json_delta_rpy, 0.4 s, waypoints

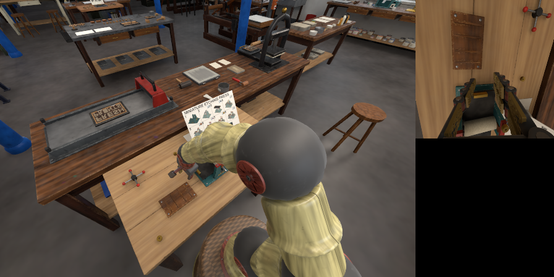R 469 50 156, 28 2 -96, 92 28 28, 43. Base. Head -29 48. Camera 43 154 906, 58 -32 -75, -48 -88 0

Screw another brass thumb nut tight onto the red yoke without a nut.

{"arm": {"position": {"x": -97.3, "y": 125.9, "z": -47.0}, "rotation": {"roll": -1.6, "pitch": 3.4, "yaw": 28.2}}, "base": {"forward": 0.1, "left": 0.1, "turn_left": 0.0}}
